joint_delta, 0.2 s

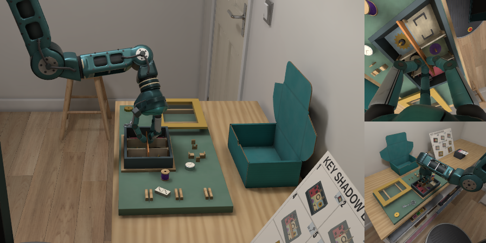R joints -27 8 88 -38 -85 -111, 430 97 77, -5 -4 -100, -72 70 1, 0, tips 0 -7 151, 9 5 153, -6 4 152. Torso joints 814. Base. Camera 717 -1176 803, -13 88 -45, 98 17 5

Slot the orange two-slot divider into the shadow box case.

R500501477499518514499t500510494i482490489m515491490 B500500500
